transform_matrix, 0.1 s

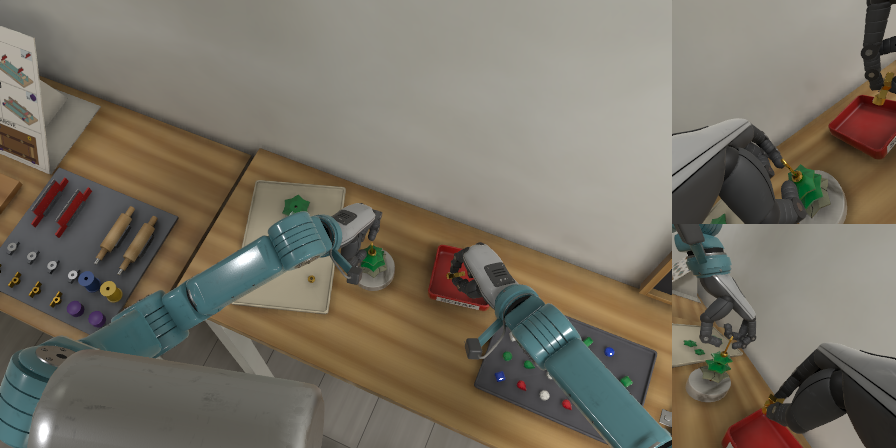R 491 -92 1021, 11 41 -91, 75 56 34, 0, tips 16 37 124, 16 55 125, 6 45 63. L 485 68 987, 1 -20 -98, -100 2 -2, 10, tips 17 -29 106, 18 -65 107, 6 -44 74. Base. Camera 68 -161 2038, 37 25 -89, 45 -89 -7
right matrix: -0.651 0.751 0.110 0.491 0.719 0.564 0.407 -0.092 0.244 0.344 -0.907 1.021; gripper: 0.000; thumb: 0.016 0.037 0.124; index: 0.016 0.055 0.125; middle: 0.006 0.045 0.063
left matrix: -0.019 -1.000 0.012 0.485 -0.979 0.017 -0.203 0.068 0.203 -0.015 -0.979 0.987; gripper: 0.010; thumb: 0.017 -0.029 0.106; index: 0.018 -0.065 0.107; middle: 0.006 -0.044 0.074
base: 0.000 0.000 0.000

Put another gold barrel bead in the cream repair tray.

right matrix: -0.651 0.751 0.110 0.491 0.718 0.564 0.407 -0.092 0.244 0.344 -0.907 1.021; gripper: 0.001; thumb: 0.018 0.046 0.121; index: 0.018 0.046 0.122; middle: 0.006 0.045 0.062
left matrix: -0.019 -1.000 0.013 0.484 -0.979 0.016 -0.203 0.060 0.202 -0.016 -0.979 0.979; gripper: 0.011; index: 0.018 -0.065 0.108; middle: 0.006 -0.044 0.075
